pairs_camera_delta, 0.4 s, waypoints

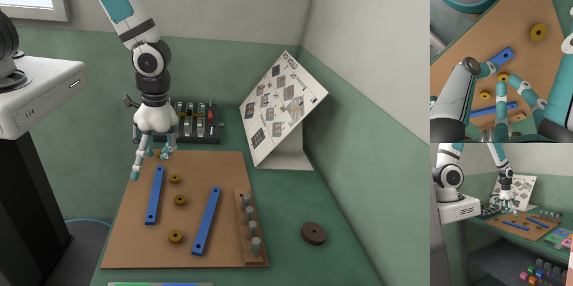R -152 25 678, -8 82 57, 100 4 8, 21, tips 0 -19 147, 112 -36 129, 11 15 147, -11 15 146, -113 -37 129. Base. Camera 502, 8 -82 -56

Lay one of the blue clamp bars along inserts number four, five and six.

position x=+4 y=+63 z=-41 rotation rx=-0.3 ry=-0.3 rz=-0.5 grip=-1 index index_x=+0 index_y=+0 index_z=+0 middle middle_x=+0 middle_y=+0 middle_z=+0 ring ring_x=+0 ring_y=+0 ring_z=+1 little little_x=-1 little_y=+0 little_z=-1 | base forward=+0 left=+0 turn_left=+0.0
